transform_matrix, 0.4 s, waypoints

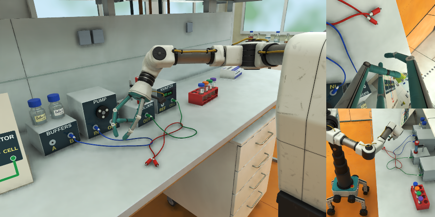R 549 99 99, -17 64 -75, -25 70 67, 50, tips 0 54 154, 17 10 199, -17 10 200. Camera -66 409 476, 72 -58 -38, -64 -77 -4
matrix: -0.953 -0.246 -0.175 0.549 -0.300 0.704 0.644 0.099 -0.035 0.666 -0.745 0.099; gripper: 0.050; thumb: 0.000 0.054 0.154; index: 0.017 0.010 0.199; middle: -0.017 0.010 0.200

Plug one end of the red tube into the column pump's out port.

matrix: -0.687 -0.559 -0.463 0.512 -0.726 0.515 0.456 0.050 -0.017 0.650 -0.760 0.079; middle: -0.017 0.009 0.199
